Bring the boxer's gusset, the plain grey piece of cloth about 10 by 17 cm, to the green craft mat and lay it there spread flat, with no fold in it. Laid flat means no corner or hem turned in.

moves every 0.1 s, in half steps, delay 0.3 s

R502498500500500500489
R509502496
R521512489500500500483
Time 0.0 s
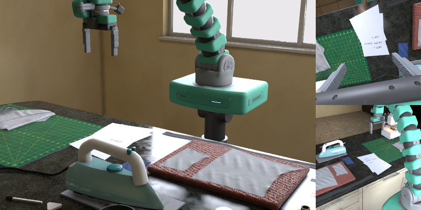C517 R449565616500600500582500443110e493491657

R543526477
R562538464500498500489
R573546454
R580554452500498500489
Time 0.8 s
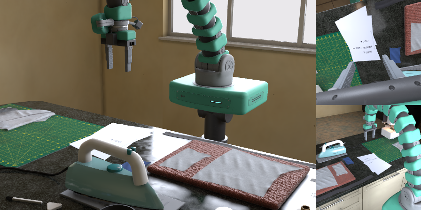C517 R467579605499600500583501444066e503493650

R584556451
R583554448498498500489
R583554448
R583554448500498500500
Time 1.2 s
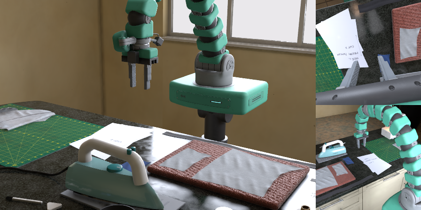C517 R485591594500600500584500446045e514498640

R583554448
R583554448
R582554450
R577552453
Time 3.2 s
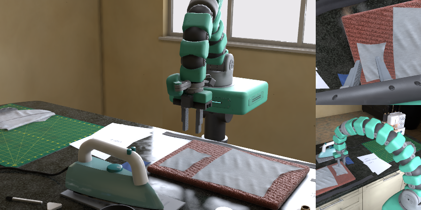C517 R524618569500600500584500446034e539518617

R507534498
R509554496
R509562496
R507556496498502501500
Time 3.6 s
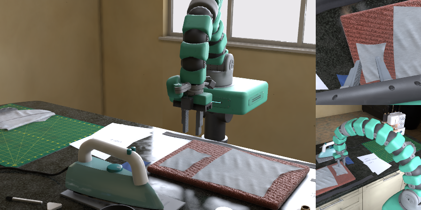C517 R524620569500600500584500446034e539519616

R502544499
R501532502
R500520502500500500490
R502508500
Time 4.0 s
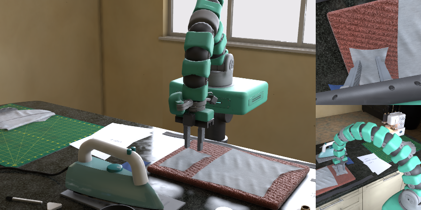C517 R526633568500600500584500446034e539527612

R502504500500500500490
R501504502500500500490
R501504504500500500490
R503504505500500500490
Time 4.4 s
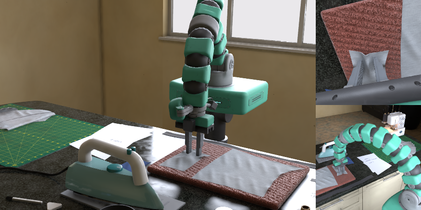C517 R526637568500600500584500446025e539530611

R503502505500500500492
R501502504500500500493
hold
R501502504502500500495
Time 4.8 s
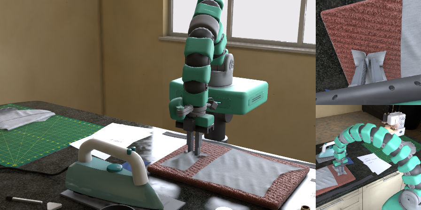C517 R526637568500600500584500446005e539530611

R500498502
R498484500
R495464495
R491436487
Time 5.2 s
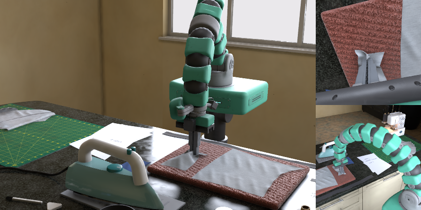C517 R526637569500600500584500446002e539530611

R488416483
R488408481
R490412483
R491430485
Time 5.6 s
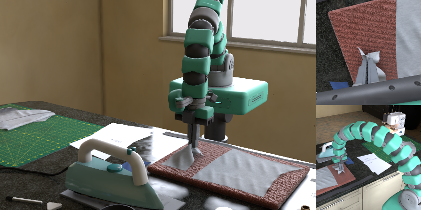C517 R525628567500600500584500446002e539526613

R492452492
R497476495
hold
R502496500
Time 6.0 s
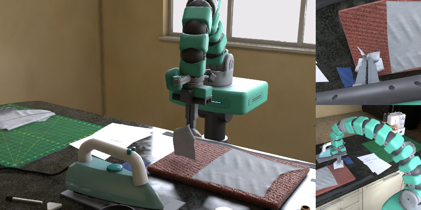C517 R523612563500600500584500446002e537518615

R500496502
hold
hold
hold
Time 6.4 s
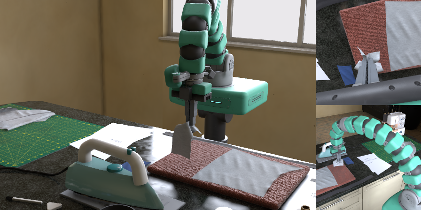C517 R523610563500600500584500446002e536517615

hold
hold
hold
hold
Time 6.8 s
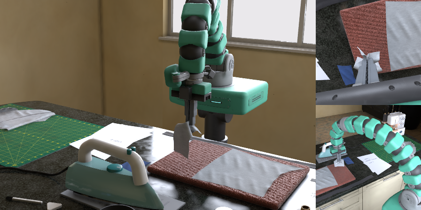C517 R522610563500600500584500446002e536517615

hold
hold
hold
R486498507
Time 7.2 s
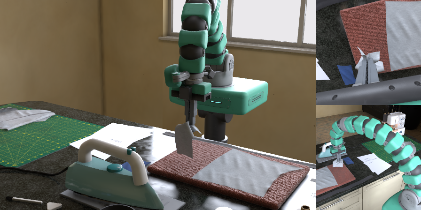C517 R522610563500600500584500446002e536517615

R466498514
R438496526
R420496534
R404498540500500500500
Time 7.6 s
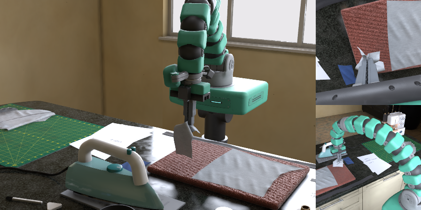C517 R521610564500600500584500446002e536517615

R399500543
R396500545
R397498543
R397498541
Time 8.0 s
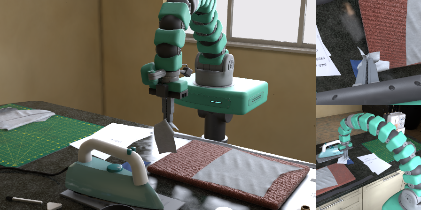C517 R503610570500600500584500446002e525515619

R395498542
R397498543
R397498543
R397498543
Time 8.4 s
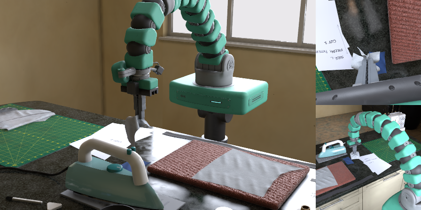C517 R481610579500600500584500446002e509516625

R399500543
R397500543
R395498540
R397498541
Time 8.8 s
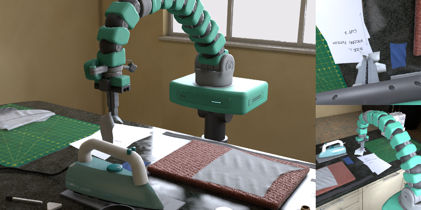C517 R461610587500600500584500446002e494518631

R399500543
R397498543
R399498541
R411502536
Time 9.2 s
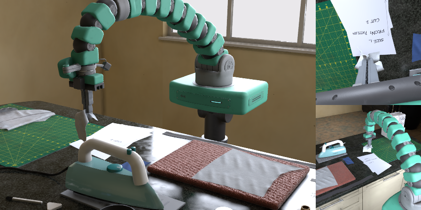C517 R437611597500600500584500446002e479524636

R426500531
R435502529
R440514545
R449530564
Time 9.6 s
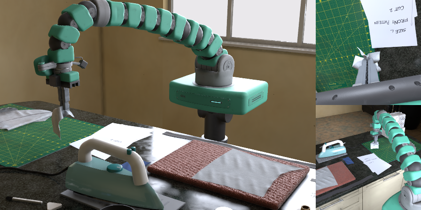C517 R418611604500600500584500446002e465534641

R478534567
R508532553
R525526541e520464521
R528530544e522476520
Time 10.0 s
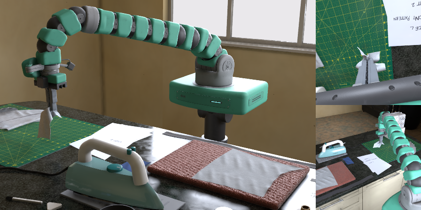C517 R405615616500600500584500446002e456543646

R535538550e522482528
R542546556
R536548548500498498500
R522546536
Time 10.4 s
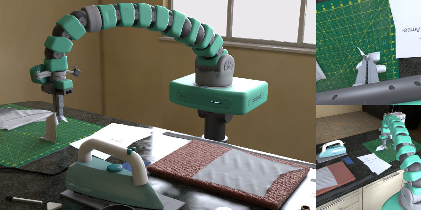C517 R409623625500600500584500446002e458536652

R507546520
R502540511
R497536503
R498530501
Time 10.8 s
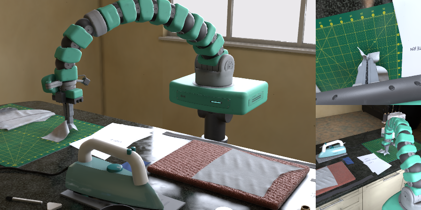C517 R415633633500600500585500447002e460535659

R502516500500500502500
R502504500
hold
hold
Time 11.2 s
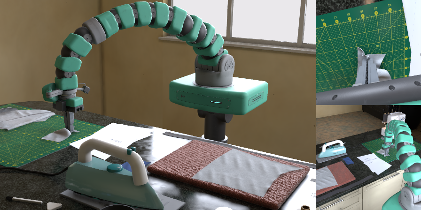C517 R415641635500600500584500446002e458541659

R503504505500500500520
R506504508500500500539
R510502511
R512502511500500498517
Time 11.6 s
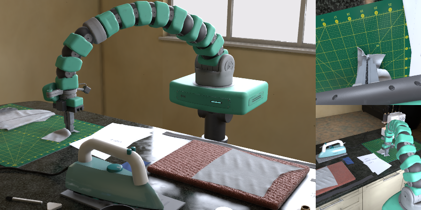C517 R415641634500600500584500446002e458540659

R511502513
R511502515
R512502517
R514502518
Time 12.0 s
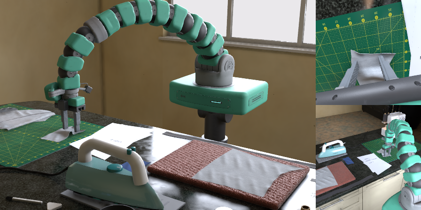C517 R416641636500600500584500446048e459539660

R516502520
R516500518
R511484515
R508462510500500498523
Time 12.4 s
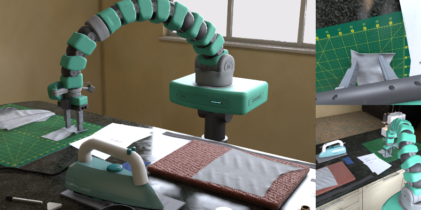C517 R418641639499600500584500446048e459537663

R504432507
R503410505500500500540
R501398502500500500540
R502398500500500500526
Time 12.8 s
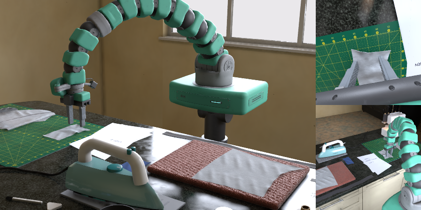C517 R421636642500600500584500446048e460533666

R502418500
R500440500
R500468500
hold
